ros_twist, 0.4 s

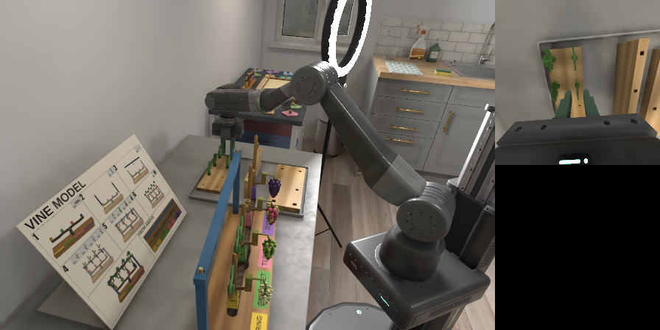R 380 -617 90, 0 0 -100, -83 56 0, 22. Base. Camera 742 434 692, -34 -79 -51, -93 37 4

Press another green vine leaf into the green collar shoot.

twist: {linear: {x: -0.001, y: -0.001, z: -0.059}, angular: {x: 0.00, y: 0.00, z: 0.00}}
gripper: {position: 0.022}
cmd_vel: {linear: {x: 0.000, y: 0.000}, angular: {z: 0.000}}
